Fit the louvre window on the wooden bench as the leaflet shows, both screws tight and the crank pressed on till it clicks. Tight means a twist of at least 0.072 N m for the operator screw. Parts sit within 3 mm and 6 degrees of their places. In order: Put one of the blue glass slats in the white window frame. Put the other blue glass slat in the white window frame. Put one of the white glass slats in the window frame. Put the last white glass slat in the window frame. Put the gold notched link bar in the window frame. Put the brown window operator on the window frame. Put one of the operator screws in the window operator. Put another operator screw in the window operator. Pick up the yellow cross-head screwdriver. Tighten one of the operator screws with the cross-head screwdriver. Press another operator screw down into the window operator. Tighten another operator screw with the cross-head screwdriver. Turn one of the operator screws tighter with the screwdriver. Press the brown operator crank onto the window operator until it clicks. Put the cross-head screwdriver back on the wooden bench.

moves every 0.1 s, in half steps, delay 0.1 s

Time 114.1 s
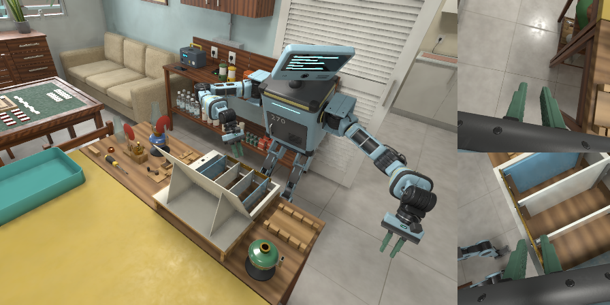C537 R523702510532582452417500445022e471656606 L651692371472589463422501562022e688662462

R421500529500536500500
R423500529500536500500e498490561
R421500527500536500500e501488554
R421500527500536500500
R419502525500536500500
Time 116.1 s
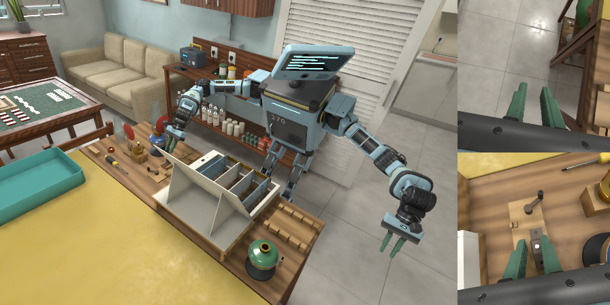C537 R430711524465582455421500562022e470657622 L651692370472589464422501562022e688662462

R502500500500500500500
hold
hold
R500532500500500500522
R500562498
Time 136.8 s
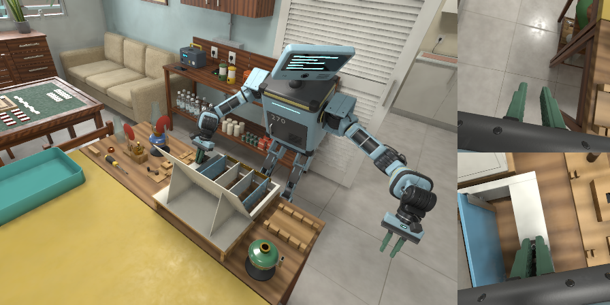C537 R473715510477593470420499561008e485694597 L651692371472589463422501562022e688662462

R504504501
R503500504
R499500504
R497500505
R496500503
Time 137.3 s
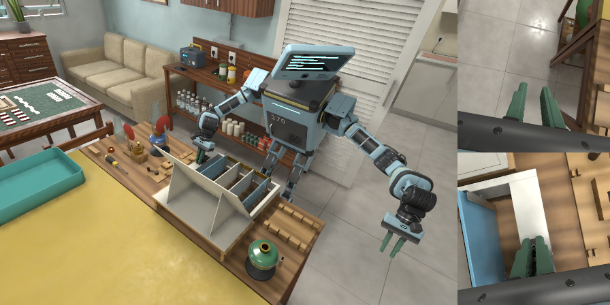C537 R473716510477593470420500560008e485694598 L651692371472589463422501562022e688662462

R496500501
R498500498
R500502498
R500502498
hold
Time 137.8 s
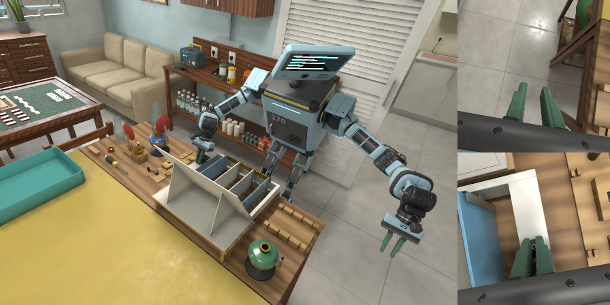C537 R473716510477593470420500560008e485694598 L651692371472589463422501562022e688662462

hold
R500500500500500500514
R500500500500500500511
hold
hold
R500494500
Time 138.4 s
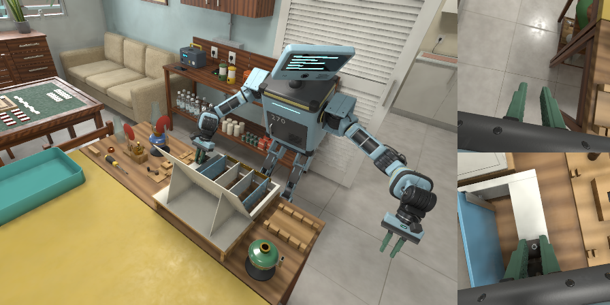C537 R473716510477593470420500561019e485694598 L651692371472589463422501562022e688662462

R500464500e487476496
R499434504e475456495
R489436526495500497500
R478456549491500495500
R467484571489500495500
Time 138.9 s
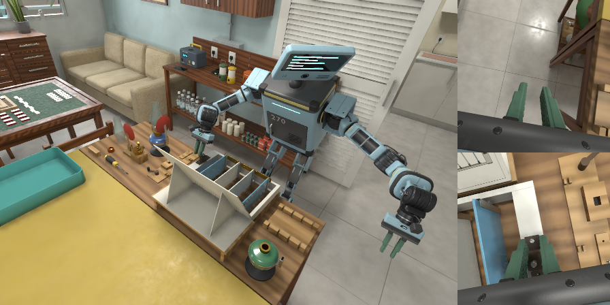C537 R471704513478592468420502561019e481688599 L651692370472589464422501562022e688662462

R461506584487500496500
R460522588488500500500
R461532588491502505500
R465544581495502509500
R464552580495500511500
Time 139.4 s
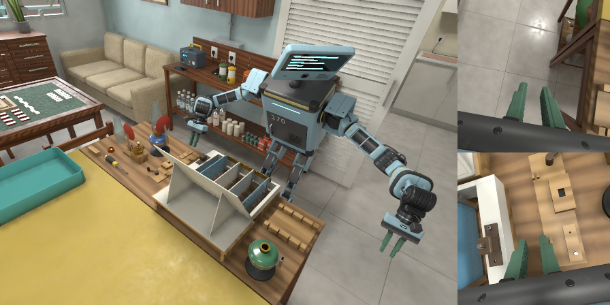C537 R461708536477588459421507561019e479687628 L651692371472589463422501562022e688662462

R466558575498500512500
R471562569500500514500
R482560545499500510500
R493552523
R497532508500500502500
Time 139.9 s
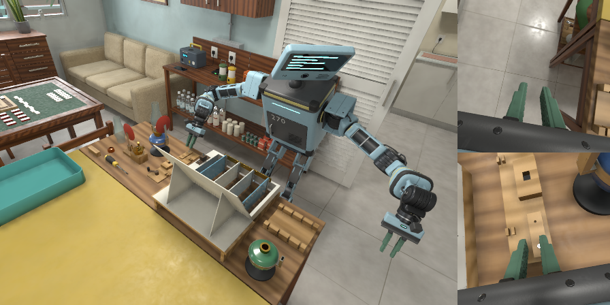C537 R454724553468585458420500560019e484679651 L651692371472589463422501562022e688662462

hold
hold
hold
R498512498
R496524499
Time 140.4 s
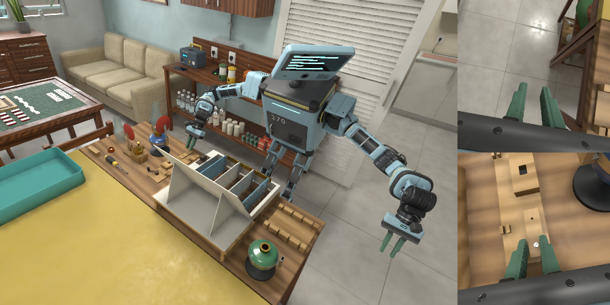C537 R454727553467584458420499560019e485679653 L651692371472589463422501562022e688662462

R498528500
R500524500
hold
R500504500
hold
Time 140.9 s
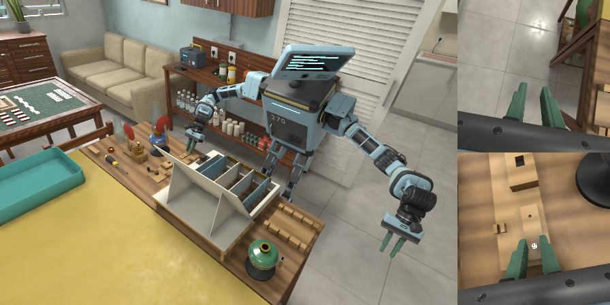C537 R453732553467585458420499560019e486682652 L651692371472589463422501562022e688662462

hold
R500500500502500500481
hold
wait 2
R498498500
R498488500
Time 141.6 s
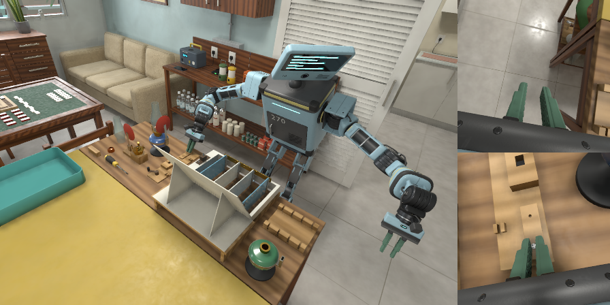C537 R454732553468585458420499560008e486683652 L651692371472589463422501562022e688662462

R500474500
R500454500
R504440497
R510440486
R523450473
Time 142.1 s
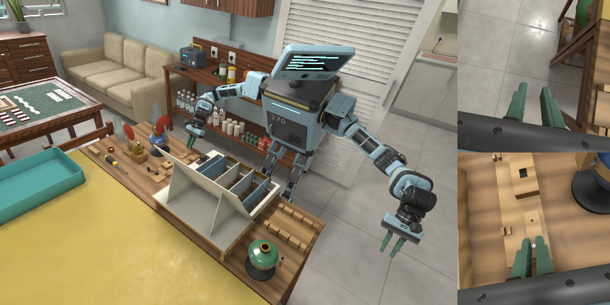C537 R454723553467585458420499560008e484679652 L651692371472589463422501562022e688662462

R537466459
R547478447
R551482443
R552482440
R552484440
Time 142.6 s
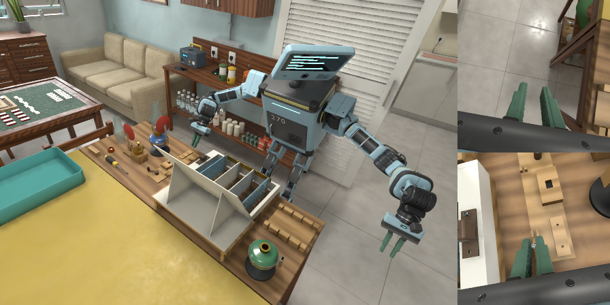C537 R464714541468585458420499560008e482687639 L651692371472589463422501562022e688662462

R547486445
R530490468
R511496490498500500500
R502500500
hold
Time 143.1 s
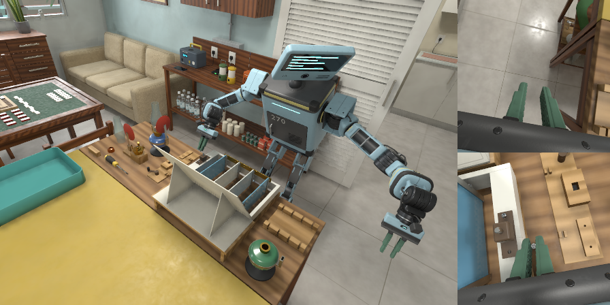C537 R474711530467585458420499560008e482693624 L651692370472589464422501562022e688662462

R502502498
R516502488
R533502477
R538504471
R537504473
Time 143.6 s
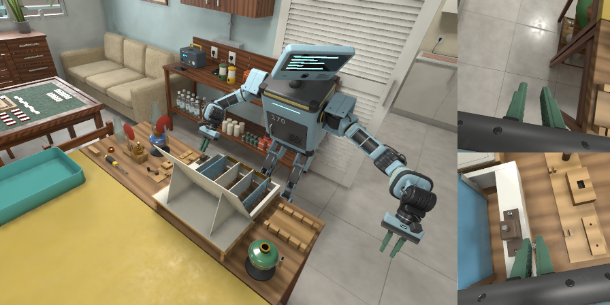C537 R477711528468585458420500560008e483695621 L651692371472589463422501562022e688662462

R528506480
R515506488
R505508495
R502508500
R500510500
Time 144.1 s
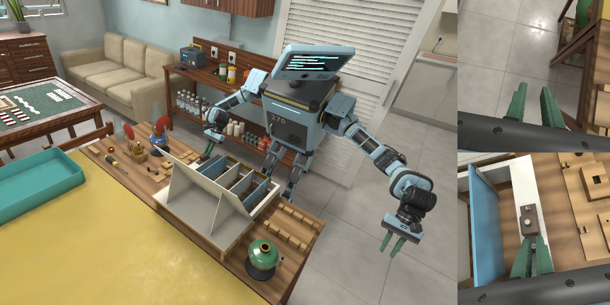C537 R483713523467585458420499560008e485698615 L651692371472589463422501562022e688662462

R500510500
R500512500
R500514500
R500516500
R500516502502500498500
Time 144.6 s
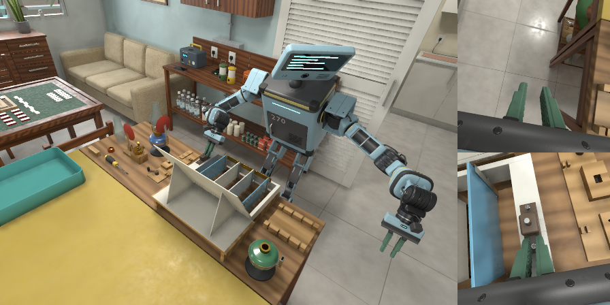C537 R483714523467584457420499560008e485698616 L651692371472589463422501562022e688662462

hold
hold
R500508502
R500504502
hold
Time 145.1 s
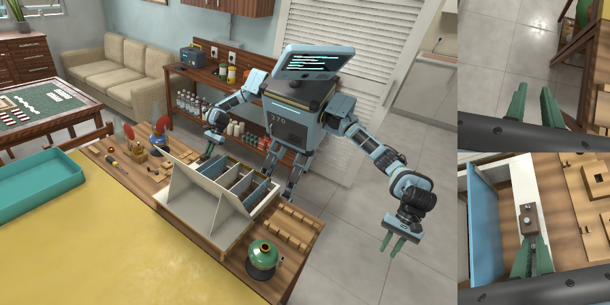C537 R483714523467584457420500560008e485698616 L651692371472589464422501562022e688662462

R498504502
R498504500
hold
R500504498
hold
R502504498
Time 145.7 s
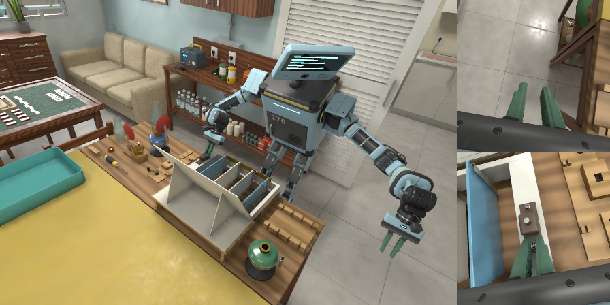C537 R483714523467584457420500560008e485698616 L651692371472589463422501562022e688662462

R502504500
R502504502
R503504504
hold
R501506504
R498506502
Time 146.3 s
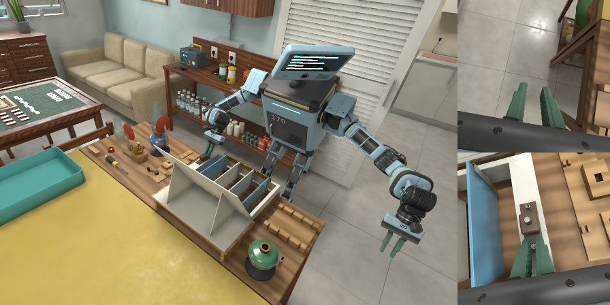C537 R483714523467584457420500561008e485698616 L651692371472589463422501562022e688662462

R496506503
R498506500
R498508500
R500510500
R500512500
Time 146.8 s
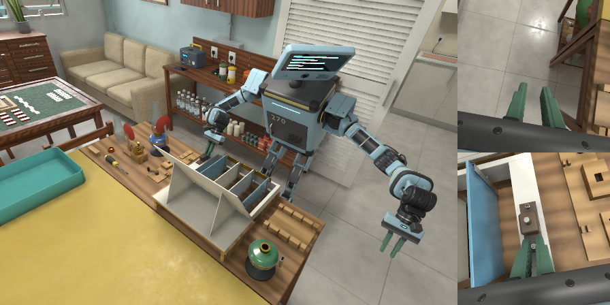C537 R483714523467584457420500560008e485698616 L651692371472589463422501562022e688662462

hold
hold
R500508500
R500504500
R498504502
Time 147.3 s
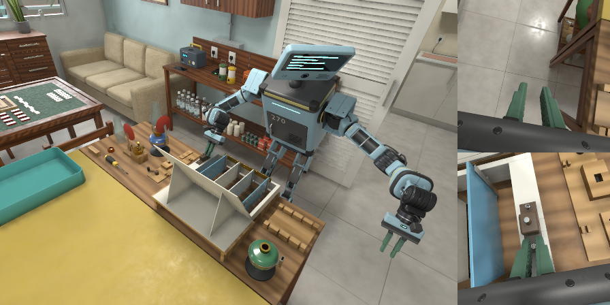C537 R483714523467584457420500561008e485698616 L651692371472589463422501562022e688662462

R496504503
R496504501
R498504498
R499504496
R501504496
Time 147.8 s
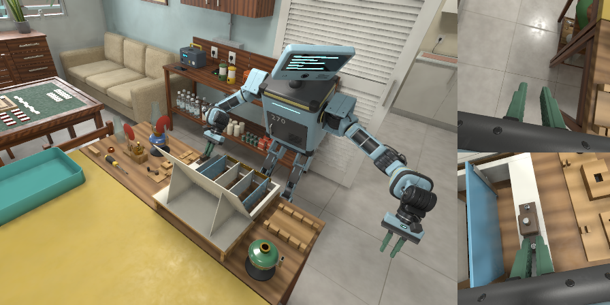C537 R483714523467584457420500560008e485698616 L651692371472589463422501562022e688662462

R504504497
R506504501
R505504503
R503502504
R499500504
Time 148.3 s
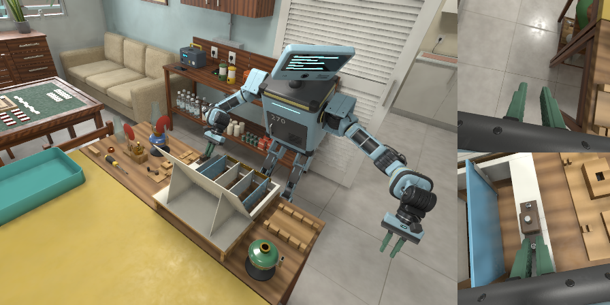C537 R483715523468585458420500561008e485698616 L651692371472589463422501562022e688662462

R497502505
R496502503
R496502499
hold
R502500498
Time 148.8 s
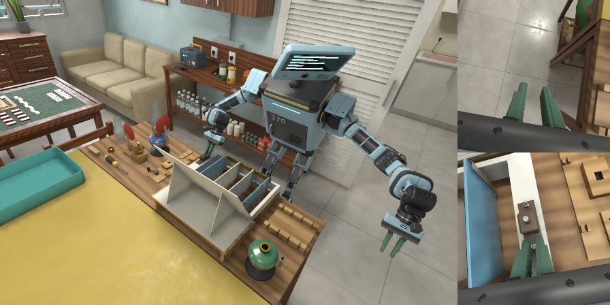C537 R483715524468585458420500560008e485698616 L651692371472589463422501562022e688662462

R502502498
R502506500
hold
hold
R500504500502500500514
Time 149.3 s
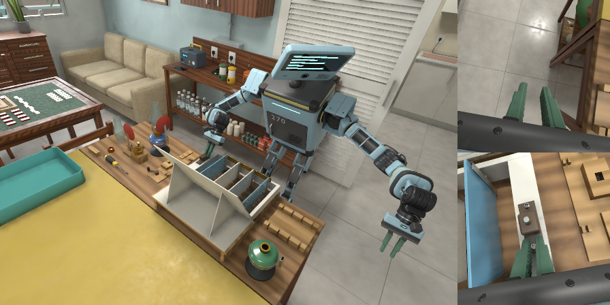C537 R483715523467584457420500561008e485699616 L651692371472589463422501562022e688662462

R500504500502500500511
hold
hold
R500482500 L486500518500506502500
R500448500 L460500550498518502500
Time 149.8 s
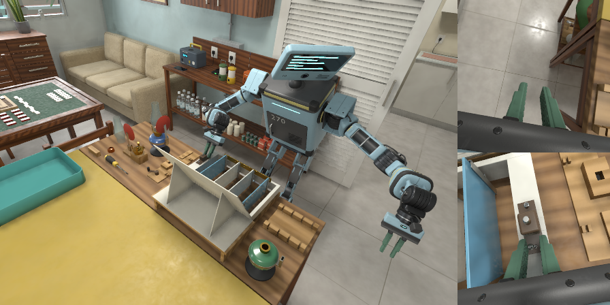C537 R483716523467585458420499561019e485699616 L651692371472589463422501562022e688662462

R493432511 L443502574499526504500
R480442531 L441502583499528506500
R467456553 L437502585499528506500
R457470570 L437500583499528506500
R450478579 L437500583499528504500
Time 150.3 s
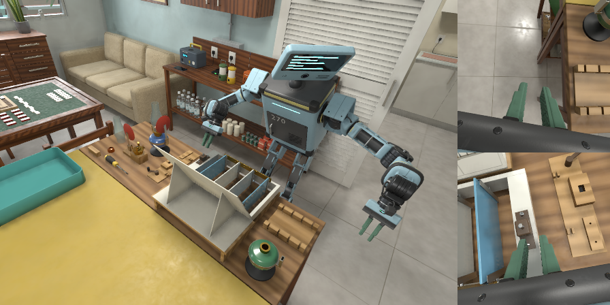C537 R479702530467585458420499561019e481692619 L637693389461587469437500577022e699662469

R449478582 L437502583499528504500
R448480580 L439502583499528506500
R448480580 L439502583501528506500
R460482562 L439502583501530506500
R482490531 L439500583499530506500
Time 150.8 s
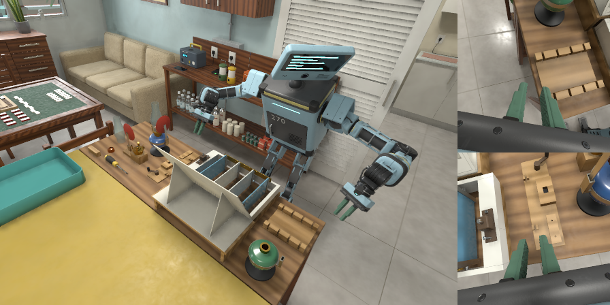C537 R464695553467584458420499561019e482674651 L618693414450584480461499592022e705660473

L440502581499528504500
L438502581499528504500
L437502583499528506500
L439500583499528506500e485514490
L441500583499528506500
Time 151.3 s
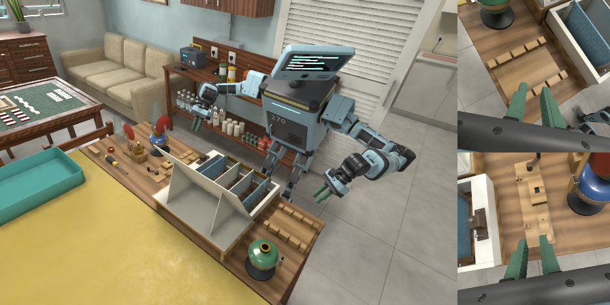C537 R463694555467585458420499560019e482672652 L602693437442582493487499599022e702663471

L441502583499528504500
L441504583499528504500
L441502583499528504500
L454500565501522504500
L478500529
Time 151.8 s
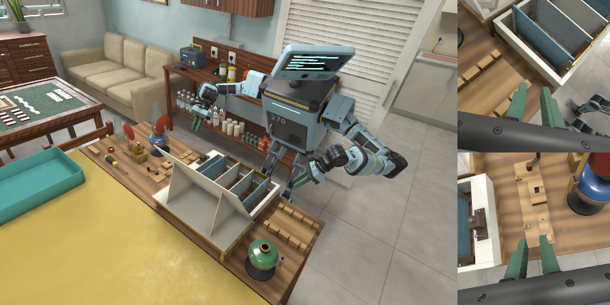C537 R463694555467585458420499561019e482672652 L587694457439579506511501599022e694670467

hold
R500500500 L502500500
hold
hold
hold
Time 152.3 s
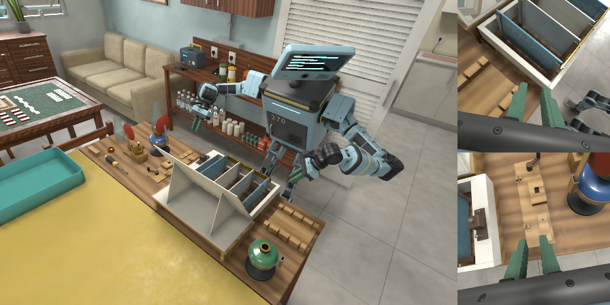C537 R463694555467584458420499560019e482672652 L585694461439579509515501599022e692672466

L500500500 B501498499
B504495496
B507492493
R496502499500500498500 B510488490
B512484487
B515480484
